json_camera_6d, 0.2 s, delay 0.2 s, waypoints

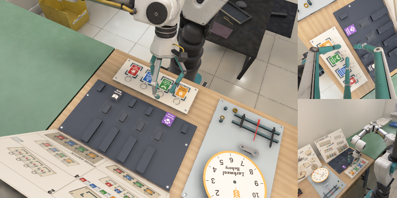R 45 -29 693, -1 74 67, -100 2 -3, 50, tips 0 -32 200, 27 15 199, -27 16 200. Camera 644, 4 -50 -87
{"arm": {"position": [0.045, -0.029, 0.693], "rotation": [0.037, 0.670, -0.742, -0.999, 0.020, -0.032], "gripper": 0.050, "thumb": [0.000, -0.032, 0.200], "index": [0.027, 0.015, 0.199], "middle": [-0.027, 0.016, 0.200]}}

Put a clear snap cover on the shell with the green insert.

{"arm": {"position": [0.005, 0.022, 0.662], "rotation": [0.592, 0.562, -0.578, -0.806, 0.394, -0.442], "gripper": 0.050, "thumb": [0.000, -0.031, 0.200], "index": [0.027, 0.015, 0.200], "middle": [-0.027, 0.016, 0.200]}}
